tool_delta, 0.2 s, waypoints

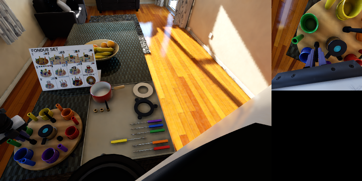R -544 606 220, 1 100 0, 61 -1 79, 11. Base. Camera 1434, 0 76 65, 100 0 0

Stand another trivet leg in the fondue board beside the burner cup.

R500500508500501501489 B500500500
